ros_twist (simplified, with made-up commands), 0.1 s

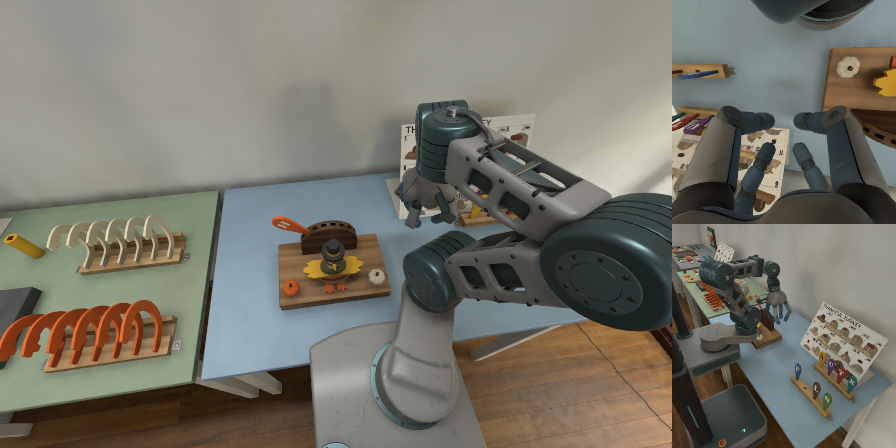R 387 -106 230, 9 -19 -98, 71 71 -7, 42, tips 0 -30 157, 31 0 157, 0 31 157, -30 0 157. Base. Head -7 54. Camera 13 153 742, 58 -8 -81, -13 -99 0

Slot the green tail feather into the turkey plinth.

twist: {linear: {x: -0.027, y: -0.242, z: -0.031}, angular: {x: 0.00, y: 0.00, z: 0.00}}
gripper: {position: 0.042}
thumb: {thumb_x: 0.000, thumb_y: 0.000, thumb_z: 0.000}
index: {index_x: 0.000, index_y: 0.000, index_z: 0.000}
middle: {middle_x: 0.000, middle_y: 0.000, middle_z: 0.000}
ring: {ring_x: 0.000, ring_y: 0.000, ring_z: 0.000}
cmd_vel: {linear: {x: 0.000, y: 0.000}, angular: {z: 0.00}}
head: {pan: 0.00, tilt: 0.00}
